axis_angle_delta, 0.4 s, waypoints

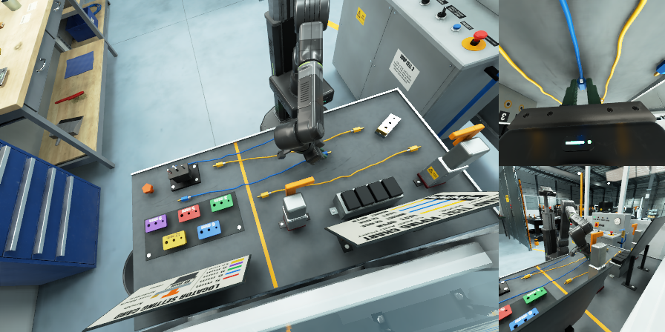R 553 -219 24, 8 54 -84, -99 15 1, 17. Base. Camera 875 -513 789, -47 4 -88, 40 90 -17

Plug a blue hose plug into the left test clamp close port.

position: 1.6 4.0 5.9; rotation: -0.01 -0.04 -1.00 11.9; gripper: 0.0
base: 0.0 -0.1 0.0
